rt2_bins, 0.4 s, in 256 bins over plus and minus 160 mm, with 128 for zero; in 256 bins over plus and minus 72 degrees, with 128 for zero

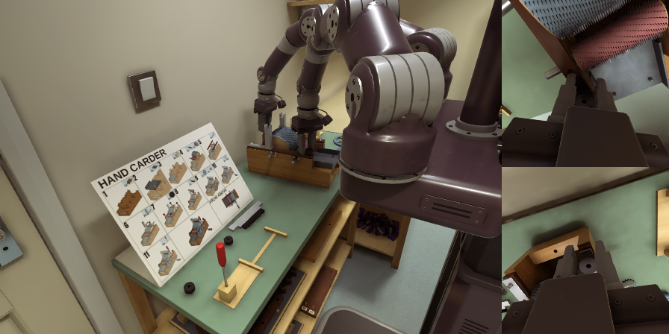R 609 -325 144, 14 -3 -99, -9 -100 2, 28. L 369 -218 138, 1 0 -100, -57 -83 0, 27. Base. Camera -3 625 581, 52 -70 -48, -83 -56 -7

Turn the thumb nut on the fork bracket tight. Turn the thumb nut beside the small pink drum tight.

0 105 128 128 128 128 128 181 107 138 128 128 128 128 183 128 128 128
